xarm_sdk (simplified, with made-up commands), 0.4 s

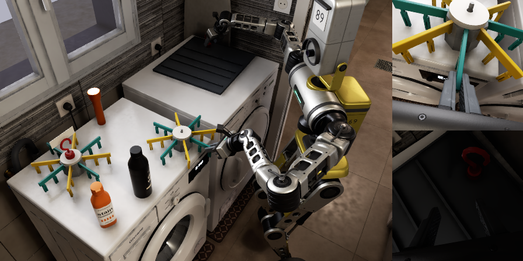R 366 -704 1026, 28 -45 -85, -85 -52 0, 56. L 437 49 973, 62 -44 -65, -58 -81 0, 7. Base. Camera 544 935 1915, -4 -72 -69, -100 6 0
right.set_servo_cartesian([366.0, -703.5, 1026.0, -179.7, -32.1, -58.8])
right.set_gripper_position(435)
left.set_servo_cartesian([436.7, 49.0, 972.9, 180.0, -49.3, -35.6])
left.set_gripper_position(55)
base.move(0.0, 0.0, 0.0)

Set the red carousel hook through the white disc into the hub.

right.set_servo_cartesian([355.8, -767.2, 1008.3, -179.8, -35.1, -67.4])
left.set_servo_cartesian([437.0, 48.9, 972.6, 180.0, -49.2, -35.7])
left.set_gripper_position(47)
base.move(0.0, -0.1, 0.0)
